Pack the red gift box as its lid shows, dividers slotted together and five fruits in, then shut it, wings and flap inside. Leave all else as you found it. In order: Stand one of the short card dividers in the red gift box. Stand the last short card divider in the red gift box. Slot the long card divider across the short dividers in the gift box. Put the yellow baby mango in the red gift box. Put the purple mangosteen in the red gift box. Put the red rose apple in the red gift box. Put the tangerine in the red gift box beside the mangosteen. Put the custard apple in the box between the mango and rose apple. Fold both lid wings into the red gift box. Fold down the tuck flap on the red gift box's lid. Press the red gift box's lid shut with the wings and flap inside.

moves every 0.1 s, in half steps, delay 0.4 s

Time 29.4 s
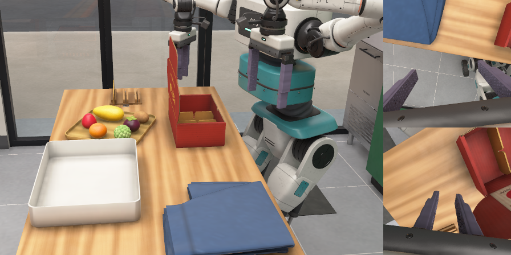C524 R493644678500600500448499415034e483578753 L554615549500600500455500589128e629553545

R406510507500538500500
R406510505502536502500e492496487
R404510504502536502500
R404510504500538502500
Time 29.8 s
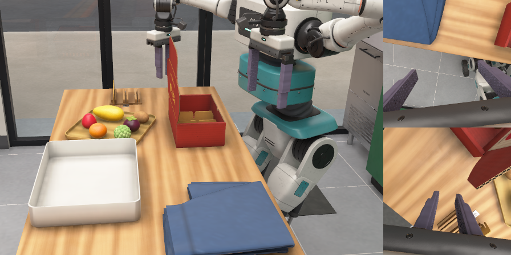C524 R476646682501600500428500430034e485580757 L554615549500600500455500589128e629553545

R406512507500538502500
R406510505500536502500
R406508505500536502500
R412510504500534502500
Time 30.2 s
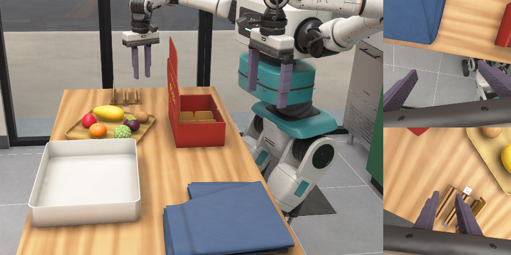C524 R455648683501600500412501453034e483581753 L554615549500600500455500589128e629553545

R445506501502522502500
R482502499
R500498500499500504500
hold
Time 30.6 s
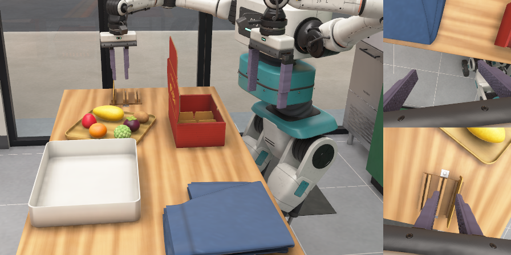C524 R433651685501600500402501483034e479582744 L554615549500600500455500589128e629553545

hold
hold
hold
R500500498
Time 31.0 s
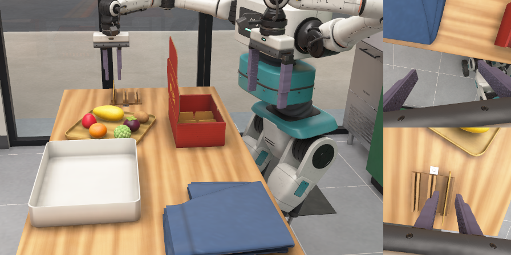C524 R431651685500600500401500486034e478582743 L554615549500600500455500589128e629553545

hold
R498502498
hold
R500500500
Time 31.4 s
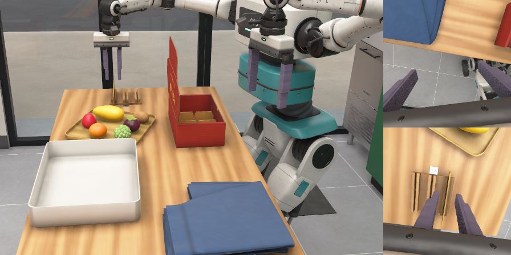C524 R431651685500600500401500486034e478582743 L554615549500600500455500589128e629553545

hold
R500504500
R500524500
R500542500
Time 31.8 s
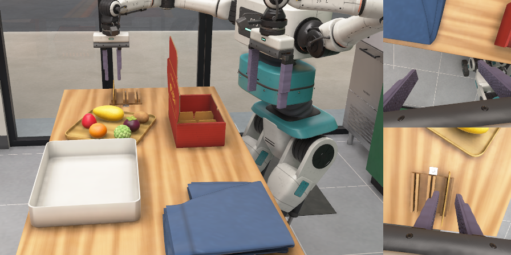C524 R430651685500600500401500486034e478582743 L554615549500600500455500589128e629553545

R500548500
R500546498
R500542498
R500536500
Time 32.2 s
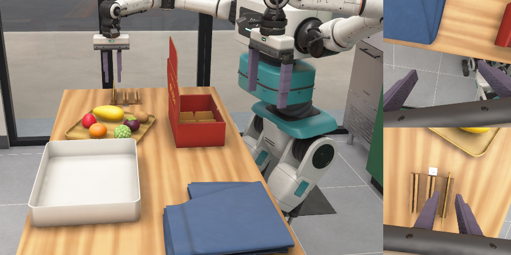C524 R430654685500600500401500486034e478583743 L554615549500600500455500589128e629553545

R500522500
hold
hold
R500498500500500500466
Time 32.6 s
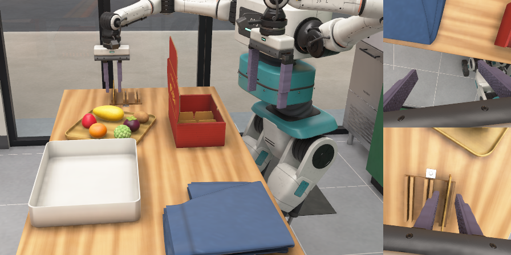C524 R430665685500600500401500486034e478588742 L554615549500600500455500589128e629553545

hold
hold
hold
hold
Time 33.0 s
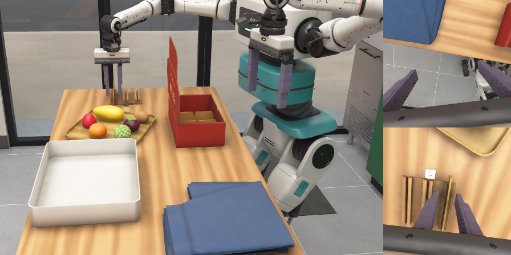C524 R430666684500600500401500486034e478588742 L554615549500600500455500589128e629553545

hold
R500494500
R500472500e500484500
R502448500e502474502
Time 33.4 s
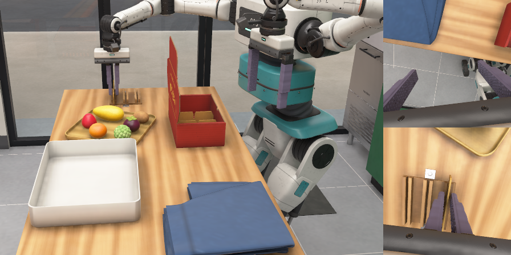C524 R430666685500600500401500486002e478588742 L554615549500600500455500589128e629553545

R508432499e503470505
R520430499
R549446496
R580468495
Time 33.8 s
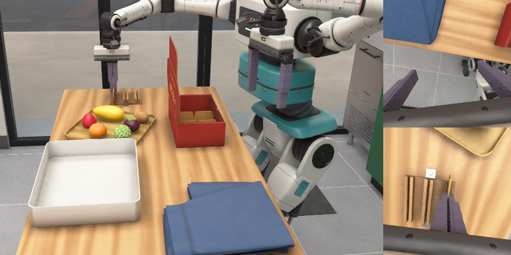C524 R430661684500600500401500486002e478587742 L554615549500600500455500589128e629553545

R596482496
R602488495
R605490493
R607488493
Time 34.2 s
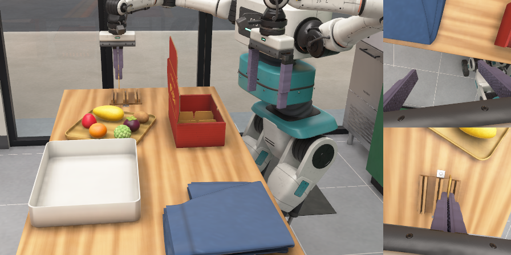C524 R438649684499600500401499486002e479581746 L554615549500600500455500589128e629553545

R607488491e511490518
R607490491e508486512
R605490491
R604490487
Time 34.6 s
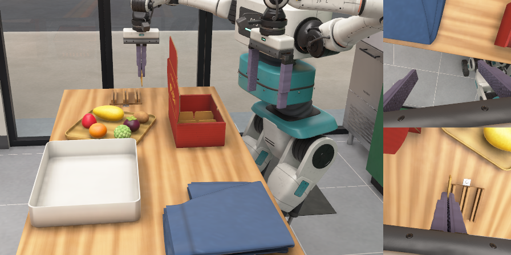C524 R460646683499600500401499486002e483580754 L554615549500600500455500589128e629553545

R597490476
R590492460
R579496442e470472422
R567500428e469470404
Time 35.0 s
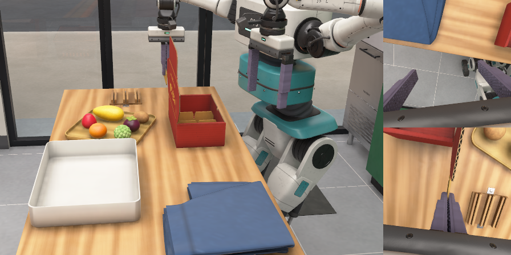C524 R486643680499600500401499486002e485577756 L554615549500600500455500589128e629553545

R556500418e473478392
R545500410e482482388
R528502403e490486391
R512502405
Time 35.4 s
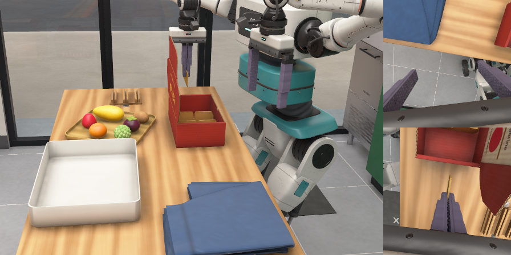C524 R502642671499600500401499486002e481574745 L554615549500600500455500589128e629553545

R501504419
R495504432
R492502438
R492506436
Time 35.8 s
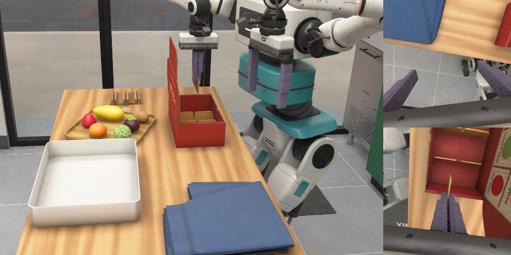C524 R510642651500600501401500486002e476569720 L554615549500600500455500589128e629553545

R497514431
R501518431
R501512458
R500504486
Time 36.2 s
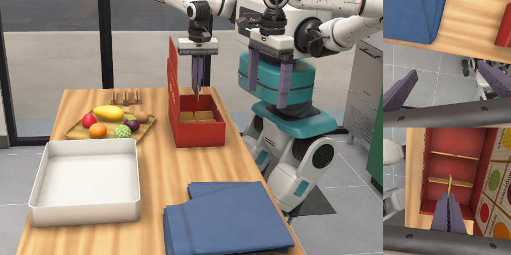C524 R509643636500600500401500486002e477569705 L554615549500600500455500589128e629553545

hold
hold
hold
hold
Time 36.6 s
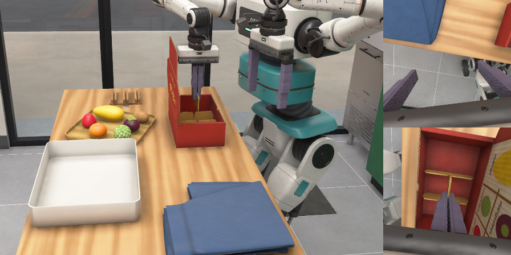C524 R509646625500600500401500486002e479572693 L554615549500600500455500589128e629553545

R500518502
R498534502
R498540500
R500536498
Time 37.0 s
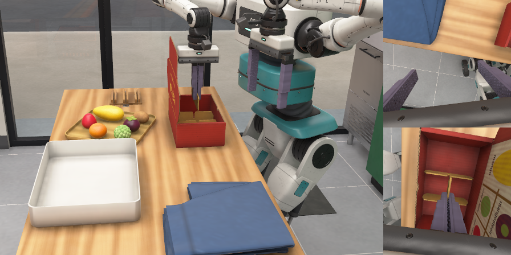C524 R509645625500600500401500486002e479572693 L554615549500600500455500589128e629553545

R500530500
R500524500
R500520500
R500520500
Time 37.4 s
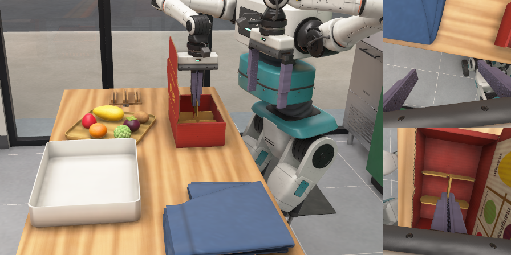C524 R509652625500600500401500486002e479575693 L554615549500600500455500589128e629553545

R500520500
R500520500
R500520500
R500522502e500504498
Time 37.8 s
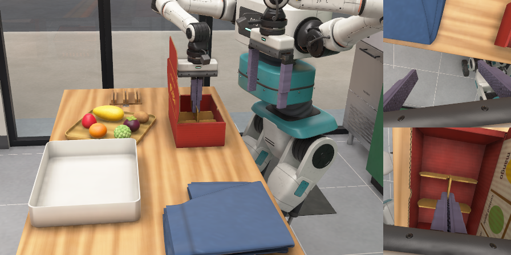C524 R509657625500600500401500486002e478578692 L554615549500600500455500589128e629553545

R499526504
R499526504
R500522500
R500522500
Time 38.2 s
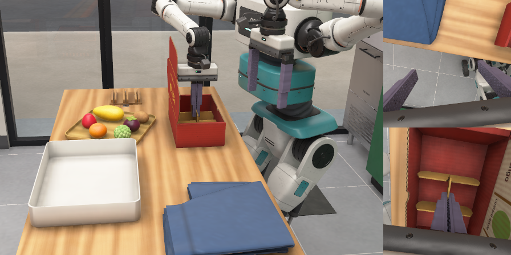C524 R509661624500600499401500486002e478580692 L554615549500600500455500589128e629553545

R500522502
hold
R500510500
hold
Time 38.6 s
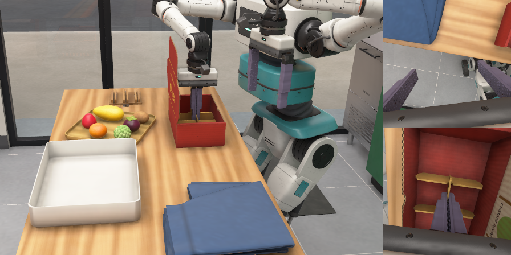C524 R509665625499600501401499486002e479581691 L555615549500600500455500589128e629553545

hold
R500500500500500500500
hold
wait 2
R500500500500500500524
